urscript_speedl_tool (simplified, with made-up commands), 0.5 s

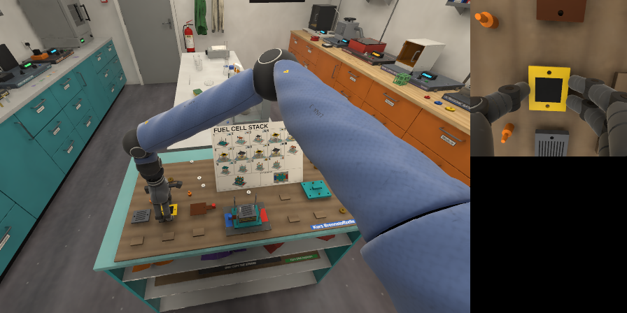R -282 721 466, 1 100 0, 14 0 -99, 51, tips 0 -37 176, 15 36 178, -15 36 178. Base. Head -4 42. Camera 755, 0 67 74, 100 0 0

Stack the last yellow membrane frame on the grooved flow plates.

speedl(in_tool([0.099, 0.025, -0.086, 0.00, 0.00, 0.00]), a=5)
rq_move(194)
set_thumb([0.000, 0.000, 0.000])
set_index([0.000, 0.000, 0.000])
set_middle([0.000, 0.000, 0.000])
set_base([0.000, 0.000, 0.000])
set_head([0.00, 0.00])
